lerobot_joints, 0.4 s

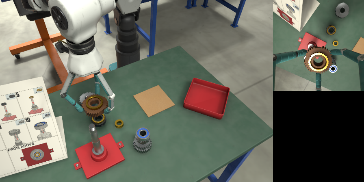R joints 118 46 -93 68 98 -106 -67, 692 -427 240, 1 0 -100, 1 100 0, 69, tips 0 -41 199, 35 21 199, -36 21 199. Torso joints 248. Base. Camera 1122 -508 765, -59 30 -75, 46 89 -1
{"j1.pos": 117.7, "j2.pos": 46.1, "j3.pos": -93.0, "j4.pos": 67.6, "j5.pos": 97.9, "j6.pos": -105.6, "j7.pos": -67.2, "grip.pos": 40, "thumb_x.pos": 0.0, "thumb_y.pos": -40.7, "thumb_z.pos": 198.8, "index_x.pos": 34.9, "index_y.pos": 21.0, "index_z.pos": 199.2, "middle_x.pos": -36.2, "middle_y.pos": 21.0, "middle_z.pos": 199.3, "t1.pos": 248.3, "forward.pos": 0.0, "left.pos": 0.0, "turn_left.pos": 0.0}

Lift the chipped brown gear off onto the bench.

{"j1.pos": 120.7, "j2.pos": 56.2, "j3.pos": -91.0, "j4.pos": 97.4, "j5.pos": 104.9, "j6.pos": -106.3, "j7.pos": -46.1, "grip.pos": 31, "thumb_x.pos": 0.0, "thumb_y.pos": -24.2, "thumb_z.pos": 195.7, "index_x.pos": 13.2, "index_y.pos": 8.7, "index_z.pos": 194.2, "middle_x.pos": -14.4, "middle_y.pos": 8.1, "middle_z.pos": 194.3, "t1.pos": 248.0, "forward.pos": -0.1, "left.pos": -0.1, "turn_left.pos": 0.0}
